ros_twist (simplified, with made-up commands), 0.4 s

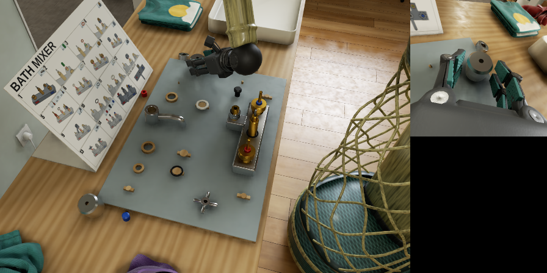R 593 -417 49, 33 -75 -57, -92 -40 0, 61. Camera 845 462 797, -18 -60 -78, -96 29 0

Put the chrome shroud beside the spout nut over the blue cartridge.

twist: {linear: {x: -0.001, y: 0.000, z: 0.029}, angular: {x: 0.00, y: 0.00, z: 0.00}}
gripper: {position: 0.062}
